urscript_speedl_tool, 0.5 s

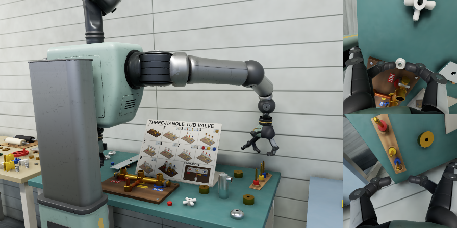R 421 425 1283, -3 100 5, -65 -6 76, 34, tips 0 -27 129, 23 100 131, 0 25 130, -23 103 129. L -381 487 1320, -1 99 -10, 23 10 97, 17, tips 0 20 129, 23 -89 140, 0 -16 131, -23 -87 141. Base. Camera 545, -1 17 99, 100 4 0

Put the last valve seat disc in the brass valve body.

speedl(in_tool([0.000, -0.001, 0.000, 0.00, 0.00, 0.00]), a=5) # right
rq_move(186) # right
set_thumb([0.000, 0.000, 0.000]) # right
set_index([0.000, 0.000, 0.000]) # right
set_middle([0.000, 0.000, 0.000]) # right
set_ring([0.000, 0.000, 0.000]) # right
speedl(in_tool([-0.107, 0.000, -0.057, 0.07, -0.09, -0.60]), a=5) # left
rq_move(250) # left
set_thumb([0.000, 0.000, 0.000]) # left
set_index([0.000, 0.000, 0.000]) # left
set_middle([0.000, 0.000, 0.000]) # left
set_ring([0.000, 0.000, 0.000]) # left
set_base([0.000, 0.000, 0.000])
